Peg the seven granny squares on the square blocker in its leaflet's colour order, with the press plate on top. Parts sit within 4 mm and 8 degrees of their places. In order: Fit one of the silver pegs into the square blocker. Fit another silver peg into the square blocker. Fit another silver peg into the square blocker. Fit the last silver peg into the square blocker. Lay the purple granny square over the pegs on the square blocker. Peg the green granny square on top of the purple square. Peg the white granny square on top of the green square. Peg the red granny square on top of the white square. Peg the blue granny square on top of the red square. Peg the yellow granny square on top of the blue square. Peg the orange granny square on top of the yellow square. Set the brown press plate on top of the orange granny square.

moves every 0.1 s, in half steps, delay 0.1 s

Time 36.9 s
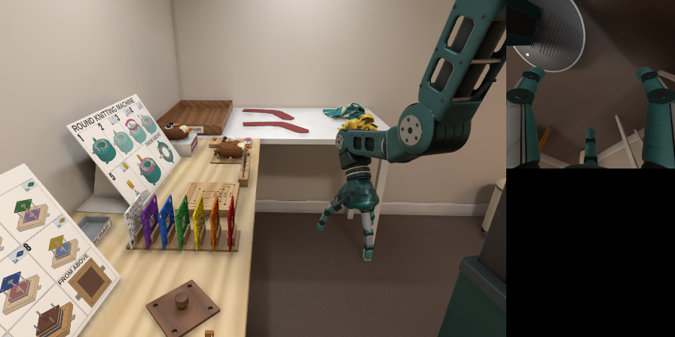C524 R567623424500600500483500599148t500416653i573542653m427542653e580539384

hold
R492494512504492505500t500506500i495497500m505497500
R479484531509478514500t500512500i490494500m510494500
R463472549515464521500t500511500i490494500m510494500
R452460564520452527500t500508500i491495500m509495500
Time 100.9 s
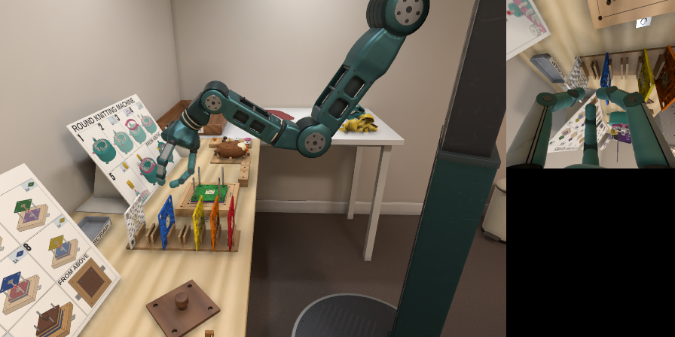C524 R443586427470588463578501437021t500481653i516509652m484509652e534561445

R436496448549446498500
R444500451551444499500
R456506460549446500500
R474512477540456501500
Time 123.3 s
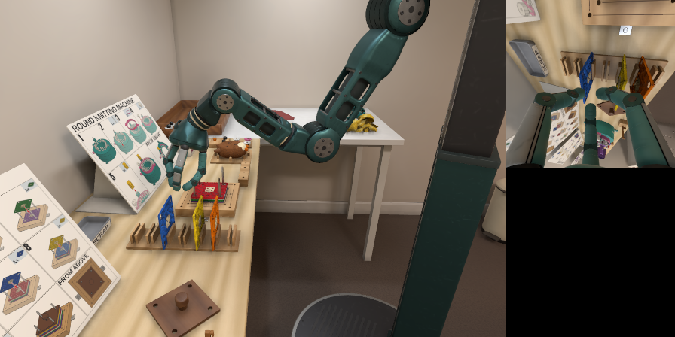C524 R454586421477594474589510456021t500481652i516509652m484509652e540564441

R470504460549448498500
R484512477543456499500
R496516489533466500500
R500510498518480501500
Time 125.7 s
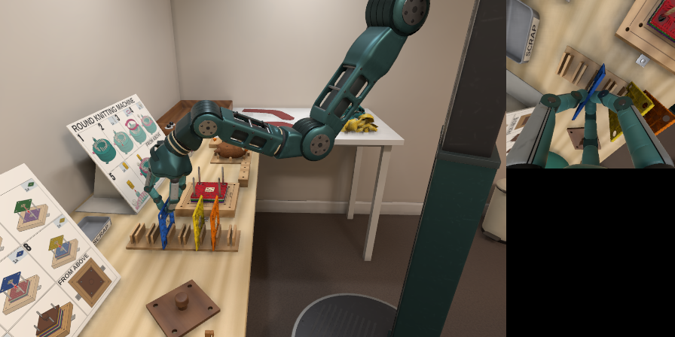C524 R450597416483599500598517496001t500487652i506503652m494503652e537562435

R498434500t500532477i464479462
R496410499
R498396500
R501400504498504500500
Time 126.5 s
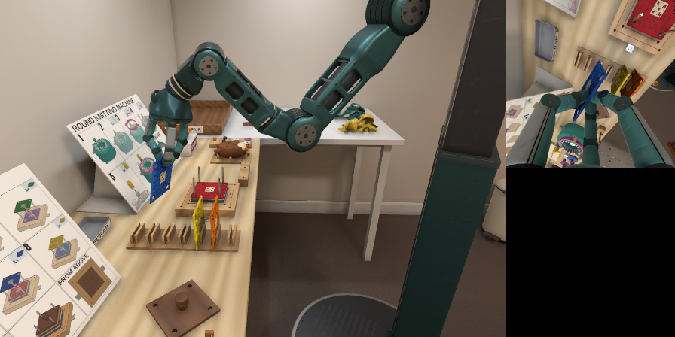C524 R452567420481597486596516476000t500488651i505503651m495503651e529556435

R525498543449550501500
R525500541449550501500
R526502539449550501500
R528506539447550501500
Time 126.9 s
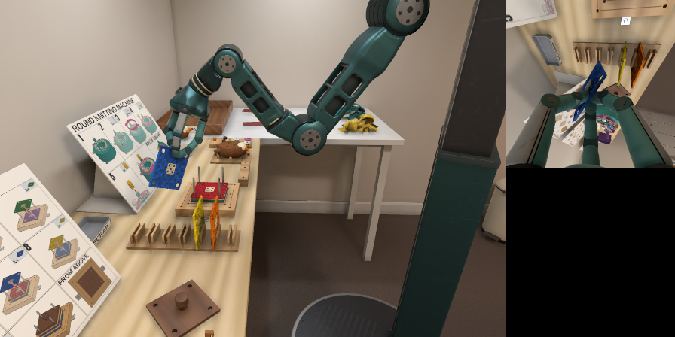C524 R457566428468586460579500439000t500488651i505503651m495503651e535562445

R528512539447548501500
R525516541449550501500
R526520539449550501500
R526524537449550503500
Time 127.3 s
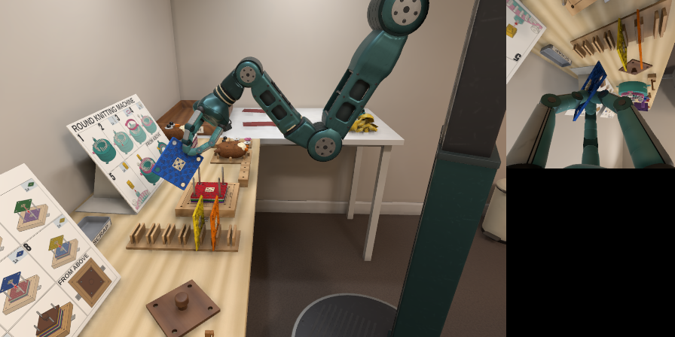C524 R462568436449566445552473419000t500488651i505503651m495503651e548569451

R526528537449550503500
R526530537449550501500
R526530537449550501500
R526532535449550501500
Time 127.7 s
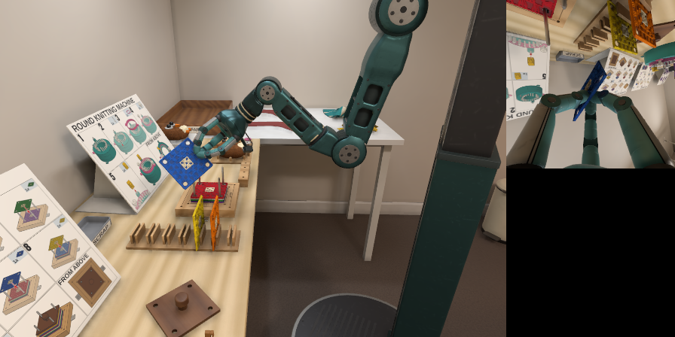C524 R468574445425541448519438424000t500488651i505503651m495503651e570575453

R526534535447550501500
R524534535449550503500
R524534535449550503500
R524530535449550503500
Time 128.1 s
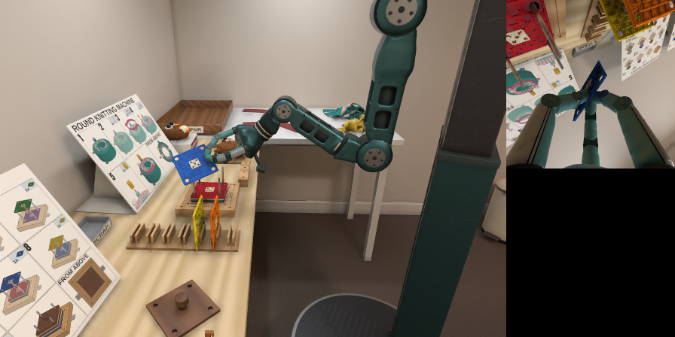C524 R472580452410524465498416446000t500488651i505503651m495503651e582576451

R524524535447552501500
R525522533449550501500
R521524530453544502500
R518526524461536501500
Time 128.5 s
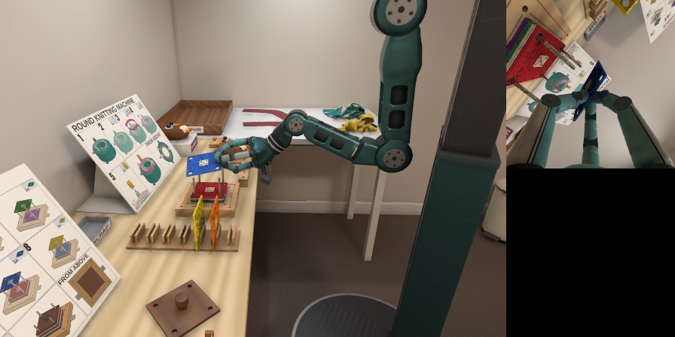C524 R477585460401515493487402485000t500488651i505503651m495503651e594576448

R512526514478522500500
R503524505492508501500
R500516502
R500508502
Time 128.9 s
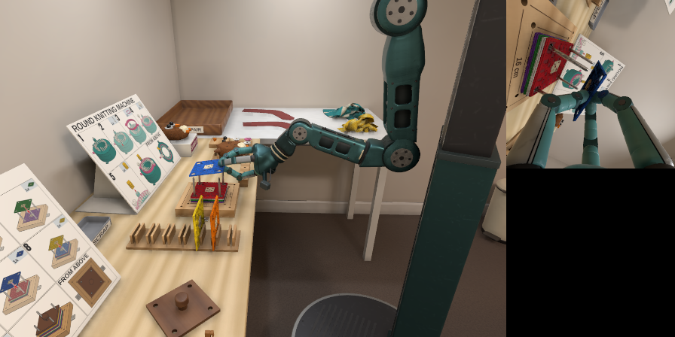C524 R479591463401513505487401501000t500488651i505503651m495503651e598575447

R500504500
hold
hold
hold
R500504500501498504500
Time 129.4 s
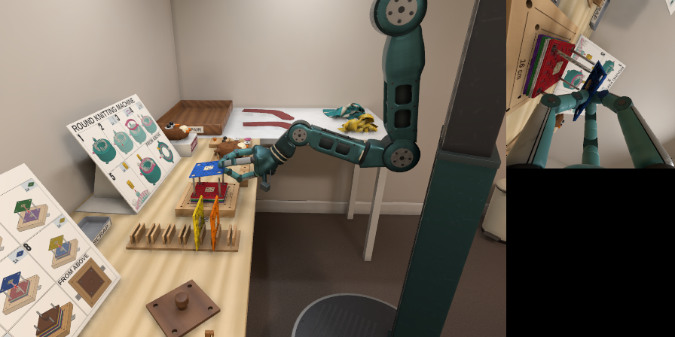C524 R479591463401514505486401501000t500488651i505503651m495503651e598575447

R500510500501498508500
R500512500501500506500
R500512500
R498508500
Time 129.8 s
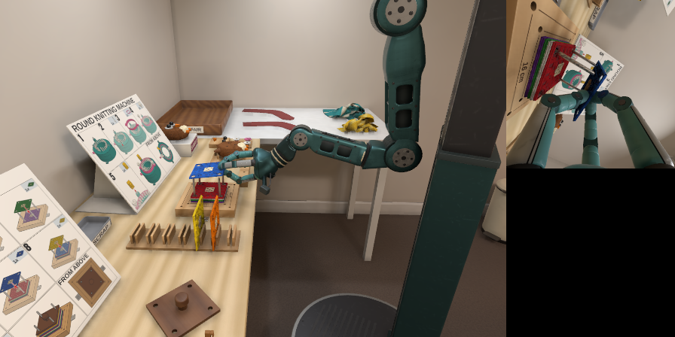C524 R479593463401510504490400500000t500488651i505503651m495503651e599575447

R496506499
R496508499
R498510500
R500508500
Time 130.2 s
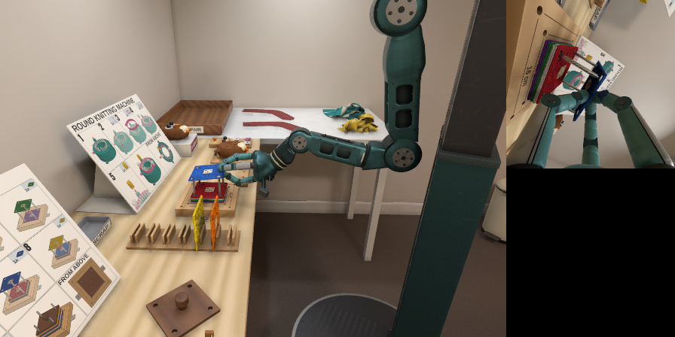C524 R479595463401510504490400500000t500488651i505503651m495503651e599575447

R502506500
hold
hold
hold
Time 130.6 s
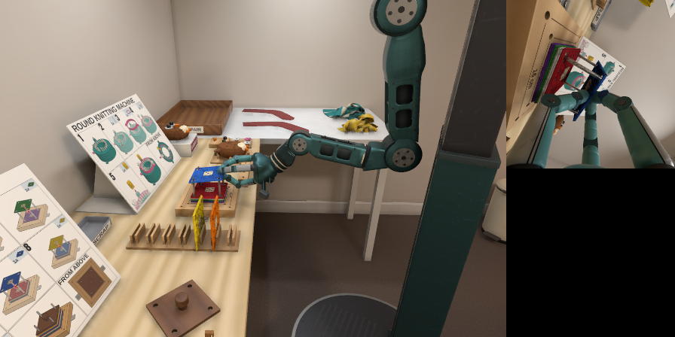C524 R479596463401510504490400500000t500488651i505503651m495503651e599575447

R500508500498500498500
R498518500499500494500
R498524500500500490500
R498526500500498488500t500524485i471483474m529483474
R498524500498500487500t500509496i489494493m511494493
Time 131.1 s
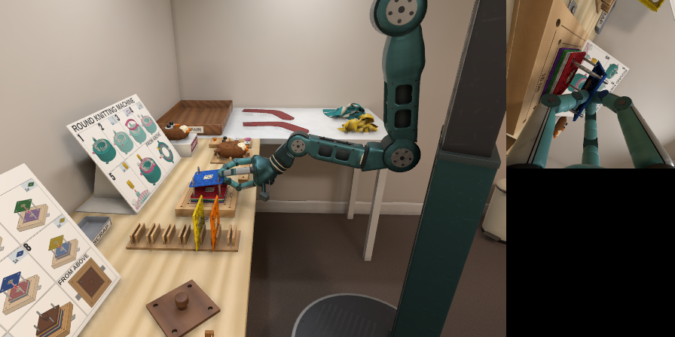C524 R479600463401515504485401500000t500488651i505503651m495503651e597575447

R498516502500500490500t500499500i501500500m499500500
R500508500499500494500t500499500
Rt500499499i501501499m499501499
R500500500
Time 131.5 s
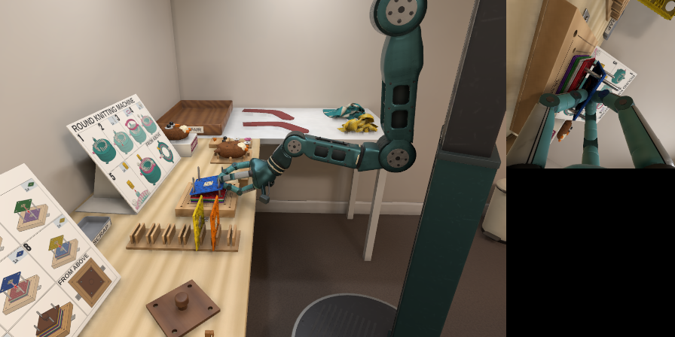C524 R478604463402521504479402501004t500485652i507504652m493504652e596575448

Rt500500499
hold
hold
R514500500
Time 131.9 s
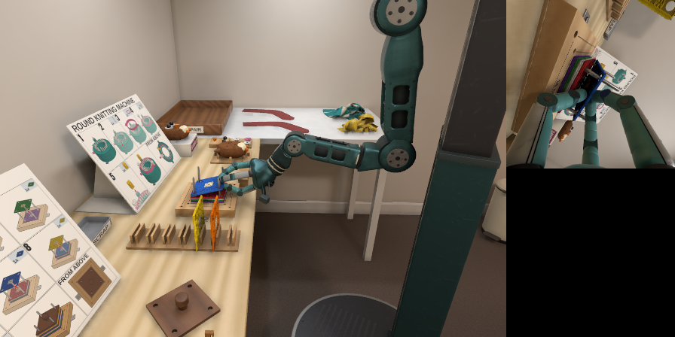C524 R478604463402521504479402501006t500484651i508504651m492504651e595575448

R529500499
R535502498
R533498498504498501500t500498499i503502500m497502500
R522482500514486500500t500495501i508505501m492505501
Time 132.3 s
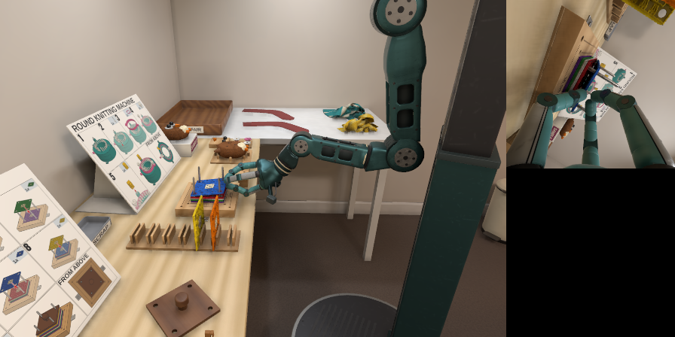C524 R485603463402521503479402500007t500484651i508505651m492505651e602574446

R510466502527472499500t500496501
R504452501539460497500t500499501i506503501m494503501
R501444496547452498500
R498450487551448499500
